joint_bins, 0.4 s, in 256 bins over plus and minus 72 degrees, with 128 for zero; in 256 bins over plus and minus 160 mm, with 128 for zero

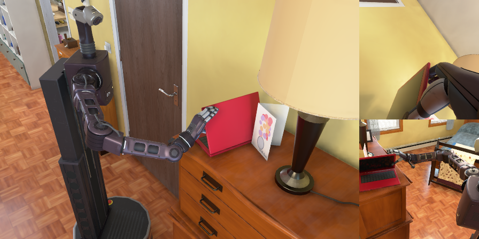R joints 78 65 -93 73 -134 -53 -144, 610 -276 1343, 76 61 -22, 5 27 96, 81, tips 15 -12 103, 15 90 104, 3 90 105, -11 90 102, -24 88 86. Torso joints 885. Camera 594 -1233 1998, -9 82 -56, 99 11 0

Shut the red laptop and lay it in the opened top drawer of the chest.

125 142 128 138 119 122 117 255 128 128 128 130 127 128 128 128 128 128 128 128 128 128 128 128
